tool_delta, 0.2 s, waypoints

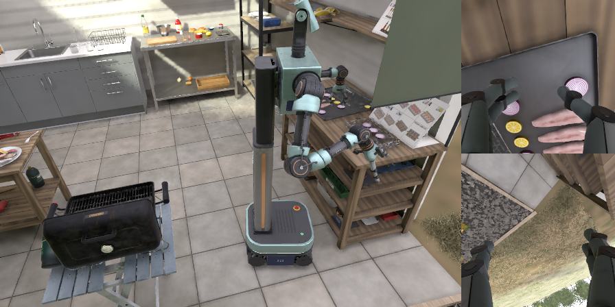R 662 909 1098, 57 82 -2, 48 -32 81, 126, tips 0 -75 146, 12 74 147, -12 74 147. L 705 980 1917, 2 100 1, -100 2 -1, 56, tips 0 37 145, 12 -36 147, -12 -36 147. Base. Camera 1870, -3 58 81, 100 6 0

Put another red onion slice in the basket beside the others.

R500500500t500500500i500500500m500500500 L455523498498501503501t500500500i500500500m500500500 B500500500
